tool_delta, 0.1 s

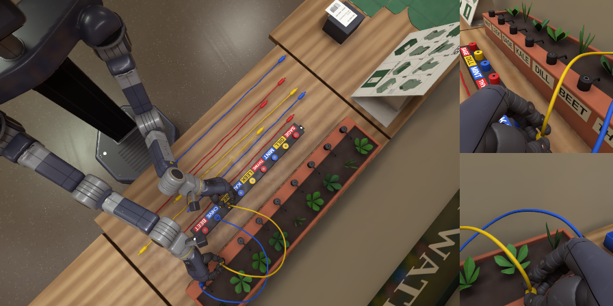R -16 938 -167, 62 78 3, 7 -2 -100, 2, tips 15 40 124, 24 55 126, 3 58 126, -10 42 59, -21 41 53. L 8 996 20, 32 78 -54, -87 1 -50, 2, tips 18 -42 123, 26 -57 126, 6 -62 127, -10 -42 59, -21 -41 54. Base. Camera 1932, 2 98 20, 100 -2 0

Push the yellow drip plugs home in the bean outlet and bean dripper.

R489500516502497502498t505534481i494478490m502480489r500500499l500501499 L490500514499497499498t501476488i495516493m499517492r500500500l501500499 B500500500
